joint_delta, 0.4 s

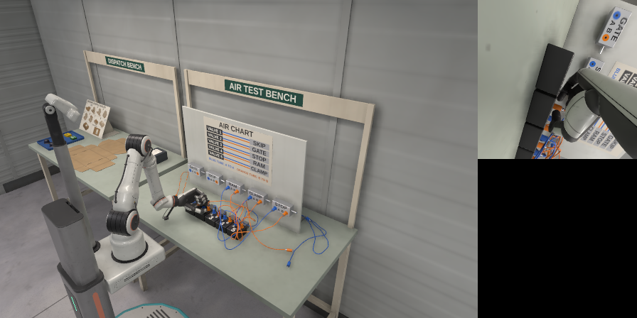R joints -29 33 138 -150 83 71, 583 22 907, 47 -82 -33, 87 49 2, 14, tips 22 42 155, 24 92 157, 9 63 95, -14 60 84, -31 57 76. Torso joints 547. Base. Camera -437 -1215 2063, 64 61 -46, 68 -73 -2

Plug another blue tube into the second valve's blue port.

R442469506569494473499t502500500i500499500m500499510r499500507l501499506 B500500500
